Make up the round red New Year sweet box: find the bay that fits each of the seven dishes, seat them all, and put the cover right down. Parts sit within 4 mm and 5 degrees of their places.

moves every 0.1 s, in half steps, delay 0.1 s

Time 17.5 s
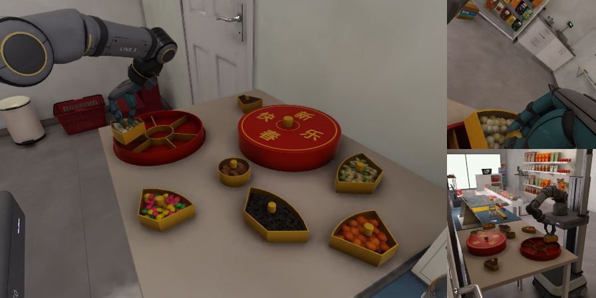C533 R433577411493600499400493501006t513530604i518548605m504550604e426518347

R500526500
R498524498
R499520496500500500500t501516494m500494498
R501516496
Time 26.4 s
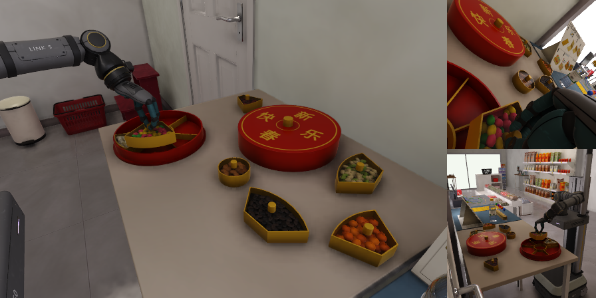C533 R450578404505600496586494450007t513530604i518549605m503550605e376529355

R502524500
R500524498
R501520496
R503516496
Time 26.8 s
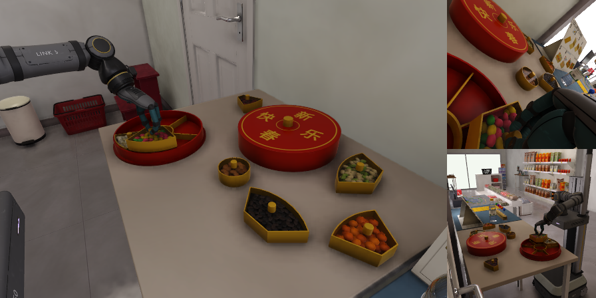C533 R450582404504600495586494449007t513530604i518549605m503550605e377530355

R502516498
R502516498
R502518498t501510496i499494498m500496498
R500518498t500504499i500498499m500498499
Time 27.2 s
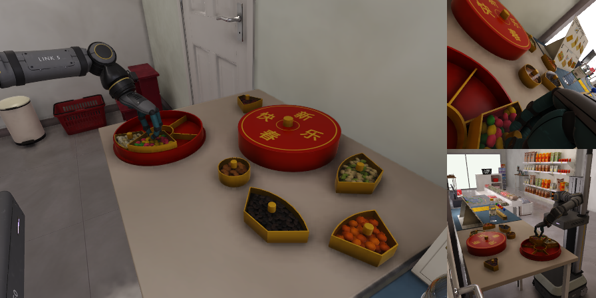C533 R450585404504600495586494449007t513530604i518549605m503550605e377532356

R500516500t500499500i500501500m500501500
Rt500499500i500501500
R502502498t500498500i500502500m500502500
Rt500498500i500502500m500503500
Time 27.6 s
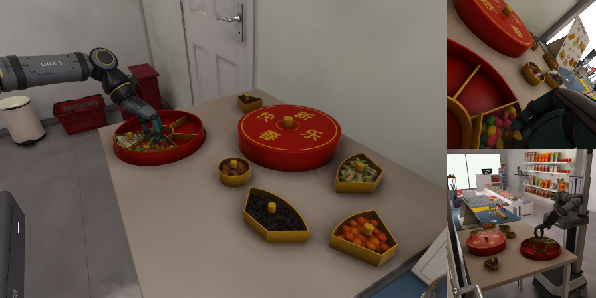C533 R450588404504600495586494449010t513528604i518550605m503551605e377533356

Rt500497500i500503500m500504500
Rm500502500
R502496500t500498500i500502500m500501500
R502480500t500498500i500502500m500501500e500500500
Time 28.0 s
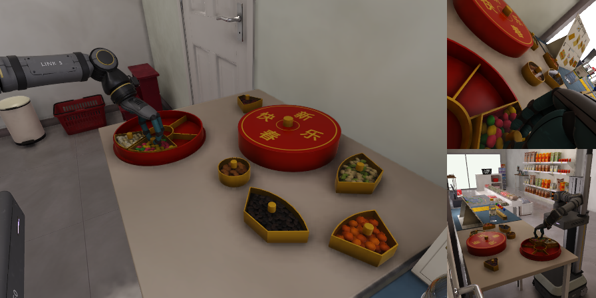C533 R450588404504600495586494449016t513525604i518553605m503554605e377533356

R505462497
R517454484
R535456467
R561470443
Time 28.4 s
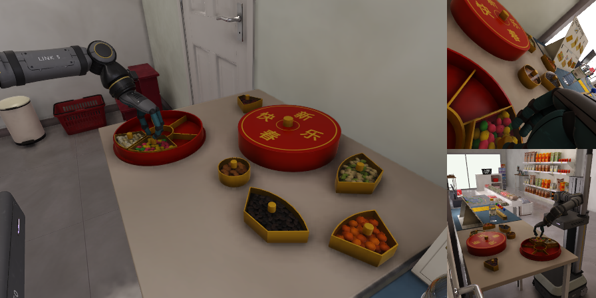C533 R452582403504600495586494449019t513524604i518555605m503555605e377530355

R584482424500498500500
R599492410e514482500
R604498405e526486504
R604500405500498498500e534486505
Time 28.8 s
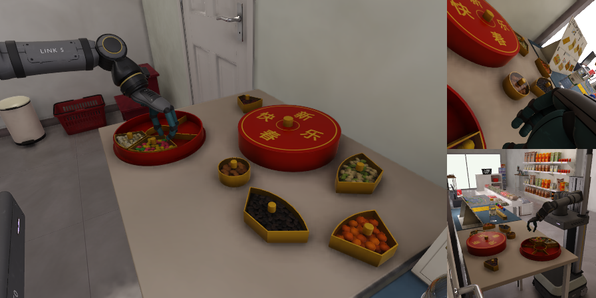C533 R467578389503600495586495450019t513524604i518555605m503555605e380526355

R604500405e544482505
R604500405502496498500e552480504
R604500405e560482503
R604500405
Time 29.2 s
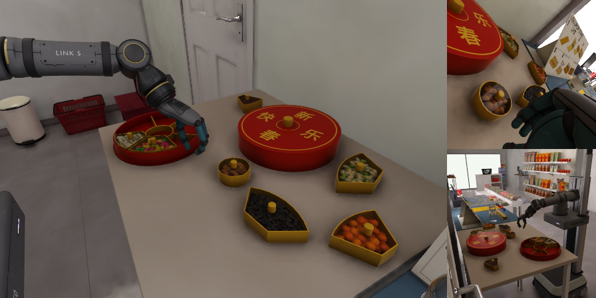C533 R486579372504600496587495451019t513524604i518555605m503555605e389522356

R604500405500498498500
R606500405
R603500406502498498500
R594504413
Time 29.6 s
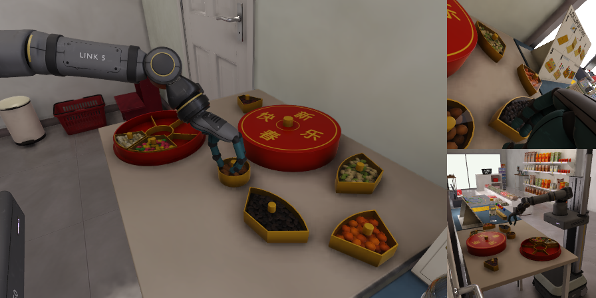C533 R505579355504600496588495452019t513524604i518555605m503555605e404519355

R582508424502498498500
R561514443
R540516464
R519512483
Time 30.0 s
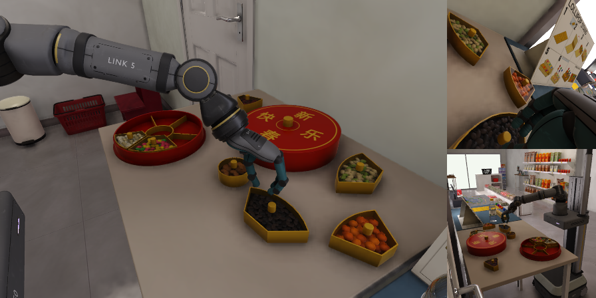C533 R519581343505600497588495453019t513524604i518555605m503555605e416518351

R507506493
hold
hold
hold
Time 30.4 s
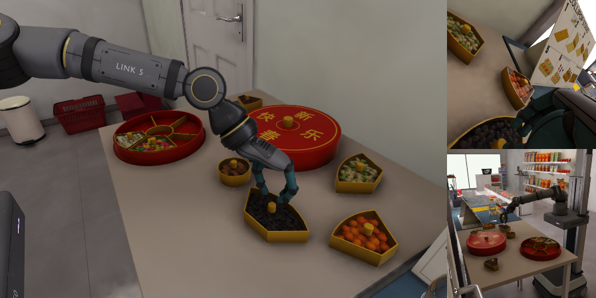C533 R520582341505600498588494453019t513524604i518555605m503555605e417518351

hold
hold
R500500500
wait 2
R500510500e499512504
R498520498
R498528498
R498528498t500502500i499499500m501498500
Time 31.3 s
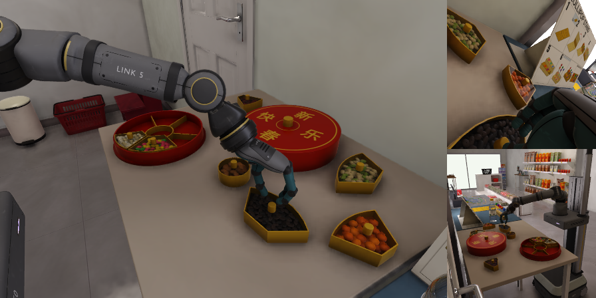C533 R520584341505600498588494453019t513524604i518555605m503555605e417520352

R500528498t500504500i499497500m501496500
R500524500m500496500
Rt500504500i500496500m500496500
Rt500503500i500496500m500496500
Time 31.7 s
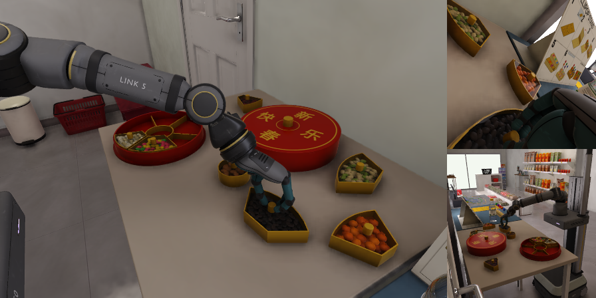C533 R520589341505600497588494453012t513527604i517552605m503552605e417522352

Rt500503500i500496500m500496500
Rt499500500i501500500m500501500
R500502498t500507498i500497499m500499499
Rt501513495i499493497m500497498
Rt502516494i499491496m500495498
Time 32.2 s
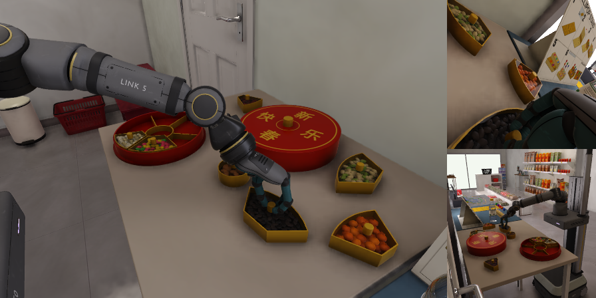C533 R519589341505600498588494453009t513528604i518551605m503550605e417522352

Rt502514495
Ri500491497m501494498
R502490500t501508498i500494499m501496499
R502476500
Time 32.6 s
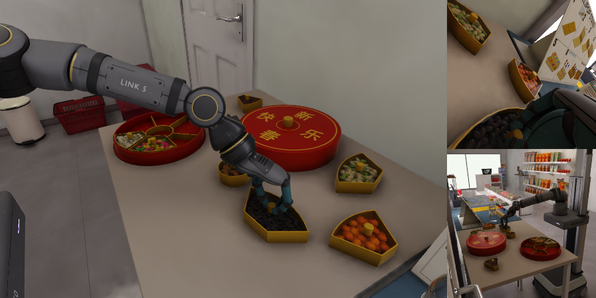C533 R519589341505600498588494453007t513530604i518550605m504550605e417522352

R497454504500494500500t500509497i499494498
R488430510500488500500m500496498
R469422532500476500500t501511496
R443428558500464500500t501512496i499493497
